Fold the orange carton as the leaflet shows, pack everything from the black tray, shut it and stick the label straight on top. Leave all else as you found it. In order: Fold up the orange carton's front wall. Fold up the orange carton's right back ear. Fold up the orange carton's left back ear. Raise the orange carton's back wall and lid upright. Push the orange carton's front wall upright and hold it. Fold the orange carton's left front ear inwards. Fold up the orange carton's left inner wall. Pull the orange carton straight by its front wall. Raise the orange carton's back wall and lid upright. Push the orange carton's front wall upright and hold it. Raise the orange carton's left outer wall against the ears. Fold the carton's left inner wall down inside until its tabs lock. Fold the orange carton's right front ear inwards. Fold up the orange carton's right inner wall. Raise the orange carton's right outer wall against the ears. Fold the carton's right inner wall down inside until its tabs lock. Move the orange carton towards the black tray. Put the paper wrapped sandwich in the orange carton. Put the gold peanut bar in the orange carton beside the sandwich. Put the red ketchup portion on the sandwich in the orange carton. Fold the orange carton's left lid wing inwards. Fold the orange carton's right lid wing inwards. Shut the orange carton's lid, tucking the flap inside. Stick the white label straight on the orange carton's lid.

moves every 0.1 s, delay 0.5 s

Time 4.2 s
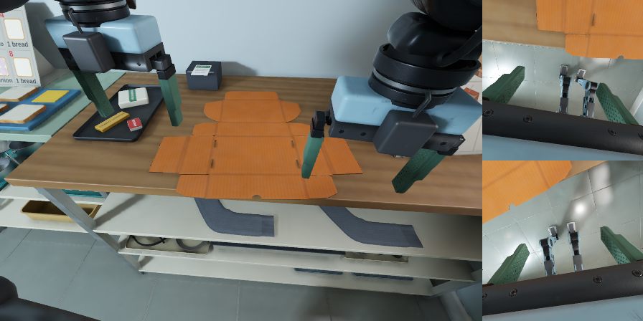C546 R539557294500600499598500480110e609515263 L462546317500600501598500480110e393512290

hold
R500497500e500504503 L500497500e501505504
R500491500e499509507 L500491499e503510509
R500484500e498508508 L501484499e505508511
R500477500501500500500e496502507 L501477500501500500500e507503511
R500472499e494496506 L501472500e509498509
R500474499e494492504 L500473499e508492505
R500482500e496492502 L500481500e504489501
R500485500e497492501 L500485500e501488499
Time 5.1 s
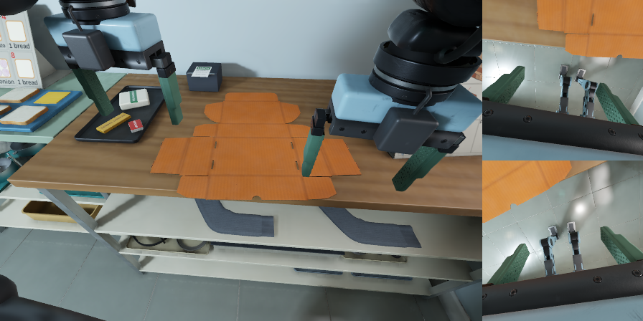C546 R539557295500600499598500481110e609519266 L462545318500600501598500480110e394517293

R500485500e497490500 L500485500e500486498
R500484500e497490500 L500484500e501484498
R500483500e496490500 L500483500e500482497
R500483500e495490499 L500483500e500481496
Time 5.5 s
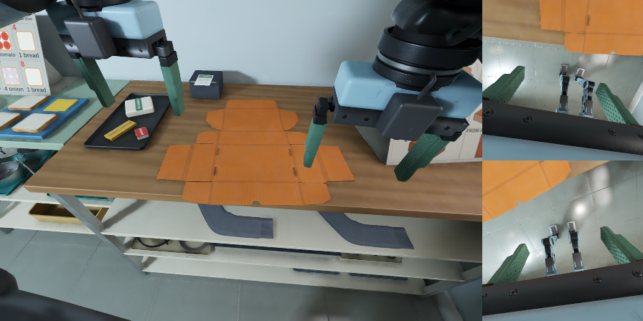C546 R540554297500600500598500480110e607527270 L463543320501600502598500481110e398525299

R500487501e496491498 L500487501e499482496
R500495501499500500500e497499499 L501496501499501500500e500490497
R500501501e498505501 L500502501
L500502501
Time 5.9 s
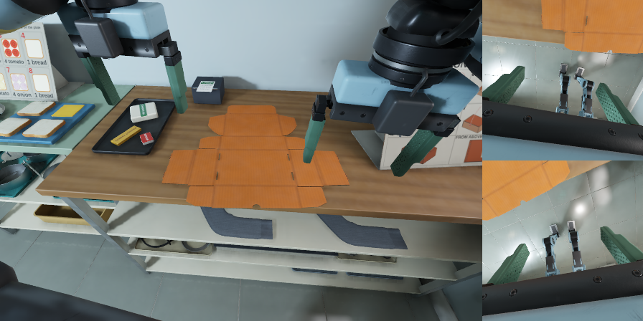C546 R541555300500600500598500481110e607531273 L463544323501600501598500481110e399527301

R500499500
hold
hold
B504498503
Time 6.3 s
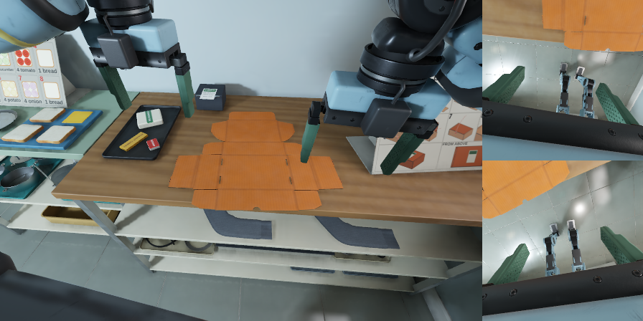C546 R541560305500600499598500481110e606537277 L464549328500600500598500480110e400529304

B515494512
B529488523
B541483532
B549480537
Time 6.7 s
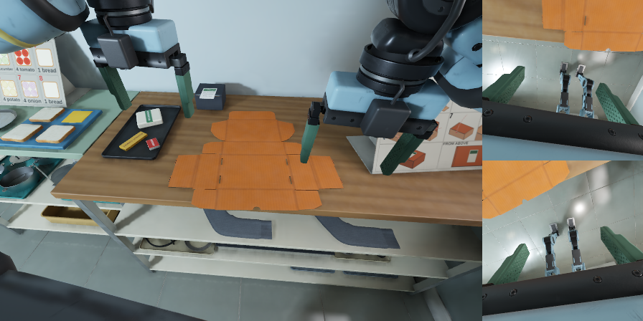C546 R541560304500600499598500481110e606538277 L464549327501600501598500480110e400529304

B551480539
B548481537
B540484531
B529488522
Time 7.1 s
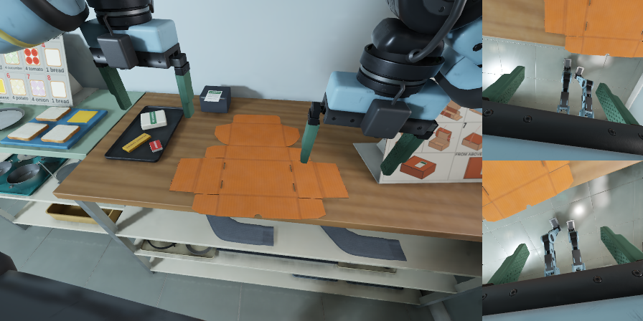C546 R541560304500600500598500480110e606538275 L464548328501600501598499480110e400529304

B515494512
hold
hold
hold
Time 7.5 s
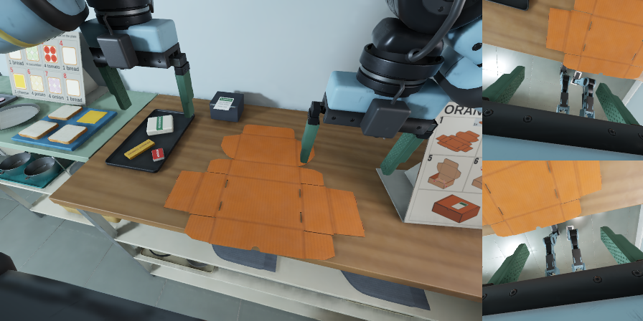C546 R541560304500600499598500481110e605538273 L464549327500600500598500480110e399529302

hold
hold
hold
hold
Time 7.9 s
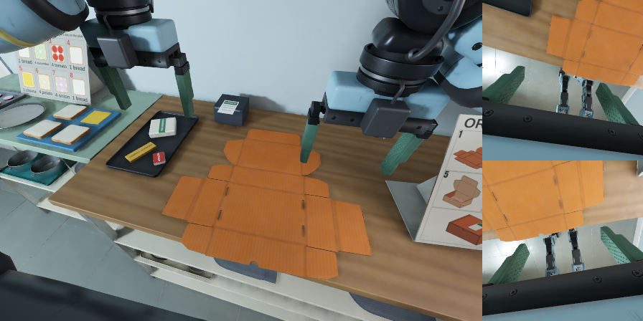C546 R541560304500600499598500481110e605538277 L464549327500600500598500480110e399529303

hold
hold
hold
hold
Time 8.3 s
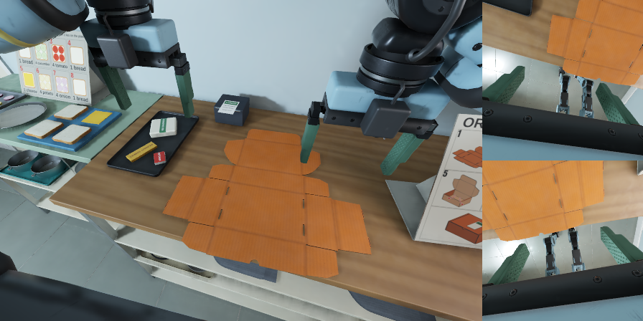C546 R541560304500600499598500480110e605538277 L464549327500600501598500480110e399529303

L502502499499500499500
L506504497497501498500
L509506496496502496500
L513508494494502494500e501502501
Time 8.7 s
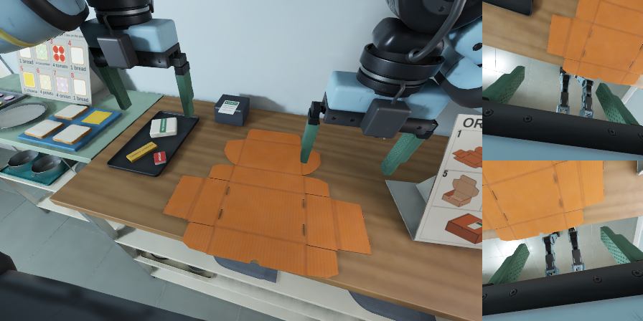C546 R541560304500600499598500480110e606538277 L464549327501600501598500480110e399529304

L516510491492502493500e501502501
L519511489490503492500e503507503
L523513487488503490500e504510504
L527512486486502488500e503509503
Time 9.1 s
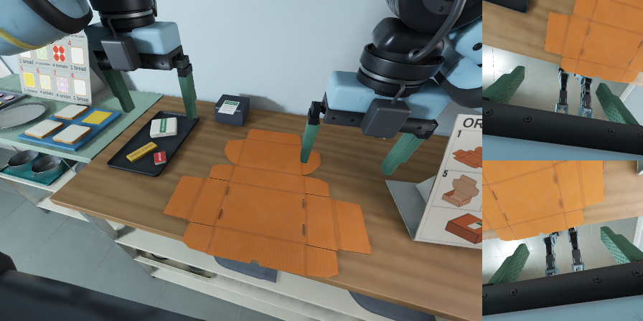C546 R541560304500600499598500480110e606538277 L466550327503600498598497479110e400529304

L529511484485501487500e503509503
L531510482483500486500e502513503
L533508482481498485500e504514504
L535505482479496484500e503515503
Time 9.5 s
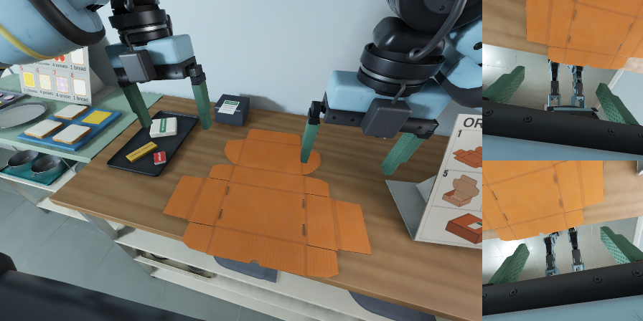C546 R541560304500600499598500480110e606538277 L474554323514598484596483476110e401531305

L537502484478495483500e504516503
L538498488477492482500e505517503
L538497493475489483500e505519503
L538496499474486484500e504520502
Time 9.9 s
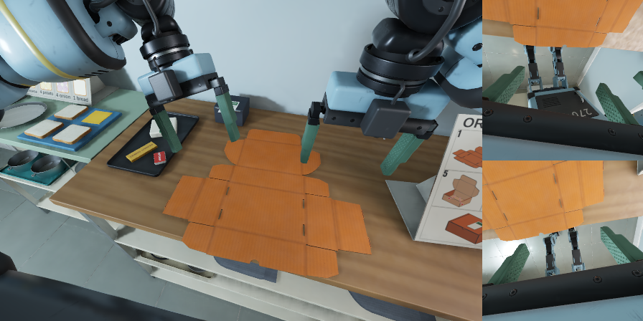C546 R541560304500600499598500480110e606538277 L487559315533586461589458482110e402536306

L538496507472483485500e505521502
L536497515471481487500e505521501
L533501524470478490500e504521500
L531502531469476494500e504520499
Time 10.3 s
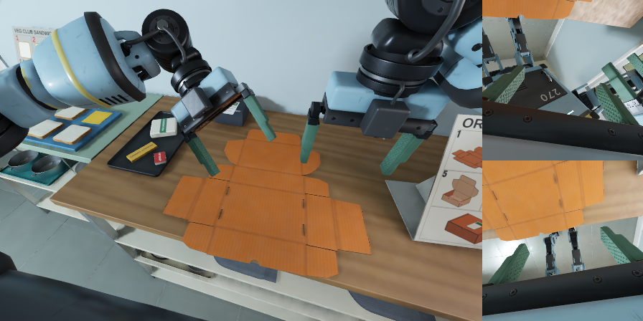C546 R541560304500600499598500480110e606538277 L504560309557557441575435509110e405543308

L527503536466475497500e504518499
L523502540461475500500e503514499
L519499541457476502500e502510500
L515495540453478503500e501505500
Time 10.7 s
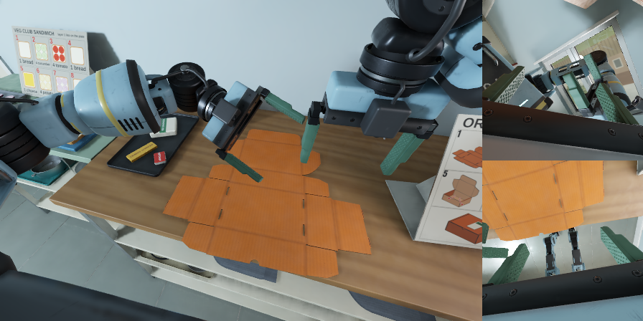C546 R541560304500600499598500480110e606538277 L520558314580516443552435555110e407552309

L510493537449480503500e501501500
L507494533446482502500e501498500
L504500528445484501500
L502507524446485502500
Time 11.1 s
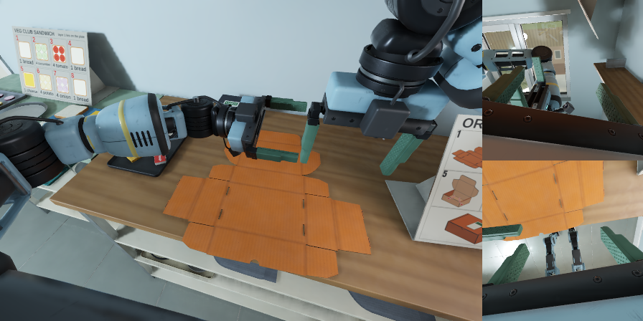C546 R541560304500600499598500480110e606538277 L531558330596490475522477595110e410559309

L500516519448486503500
L498522515451485504500
L496528511455485506500
L493530508460485507500e504502501
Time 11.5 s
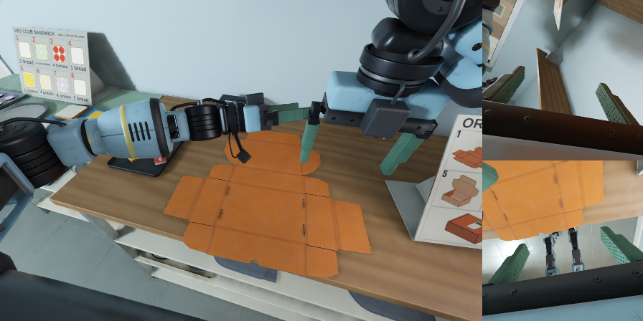C546 R541560304500600499598500481110e606538277 L536556346599489512496554584110e410560309

L491532505464485508500e505505501
L490533500466486509500e506502502
L488531497469487510500e506501502
L487529492471488511500e505502501
